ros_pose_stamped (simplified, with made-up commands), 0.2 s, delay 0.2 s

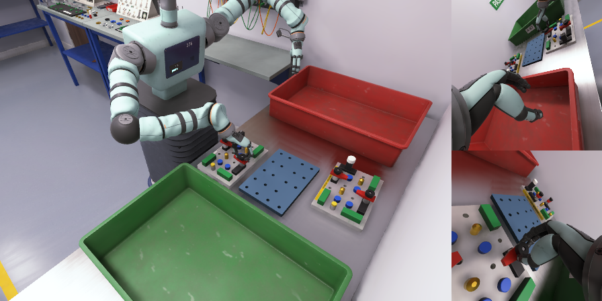R 515 -103 76, 1 0 -100, 94 35 1, 18, tips 9 24 104, 20 54 105, 5 55 105. L 424 378 218, 0 0 -100, -67 74 0, 50, tips 13 -8 104, 20 -70 105, 5 -71 105. Base. Camera 978 -692 783, -50 54 -67, 75 66 -3
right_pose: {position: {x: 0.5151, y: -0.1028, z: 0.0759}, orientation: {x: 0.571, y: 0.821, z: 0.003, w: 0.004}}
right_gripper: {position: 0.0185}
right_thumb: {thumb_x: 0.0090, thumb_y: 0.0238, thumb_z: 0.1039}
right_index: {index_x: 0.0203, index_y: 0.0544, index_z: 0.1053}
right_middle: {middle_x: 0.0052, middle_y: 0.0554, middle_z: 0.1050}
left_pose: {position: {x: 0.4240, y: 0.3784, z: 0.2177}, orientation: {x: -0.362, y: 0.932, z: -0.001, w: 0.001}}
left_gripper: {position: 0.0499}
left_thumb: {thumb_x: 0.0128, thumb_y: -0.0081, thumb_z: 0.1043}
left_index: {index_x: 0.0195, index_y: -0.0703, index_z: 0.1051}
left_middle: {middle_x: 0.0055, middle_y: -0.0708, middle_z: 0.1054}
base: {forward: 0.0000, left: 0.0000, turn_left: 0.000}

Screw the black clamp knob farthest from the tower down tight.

right_pose: {position: {x: 0.5137, y: -0.1028, z: 0.0754}, orientation: {x: 0.332, y: 0.943, z: -0.002, w: -0.001}}
right_gripper: {position: 0.0199}
right_thumb: {thumb_x: 0.0081, thumb_y: 0.0234, thumb_z: 0.1044}
right_index: {index_x: 0.0209, index_y: 0.0540, index_z: 0.1055}
right_middle: {middle_x: 0.0052, middle_y: 0.0564, middle_z: 0.1050}
left_pose: {position: {x: 0.4238, y: 0.3786, z: 0.2178}, orientation: {x: -0.362, y: 0.932, z: -0.001, w: 0.001}}
left_gripper: {position: 0.0501}
left_thumb: {thumb_x: 0.0129, thumb_y: -0.0079, thumb_z: 0.1043}
left_index: {index_x: 0.0195, index_y: -0.0705, index_z: 0.1051}
left_middle: {middle_x: 0.0055, middle_y: -0.0710, middle_z: 0.1054}
base: {forward: 0.0000, left: 0.0001, turn_left: 0.000}
